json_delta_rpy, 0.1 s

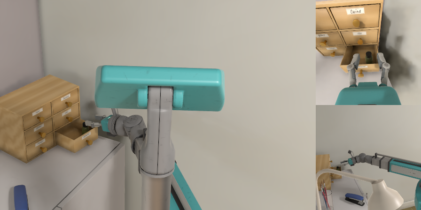R 810 8 904, 85 47 -22, 48 -87 0, 40. Camera -711 498 1864, 78 -38 -49, -42 -91 3

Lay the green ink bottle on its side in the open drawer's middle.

{"arm": {"position": {"x": 0.1, "y": -0.1, "z": -6.7}, "rotation": {"roll": 0.3, "pitch": -0.4, "yaw": 0.0}}}
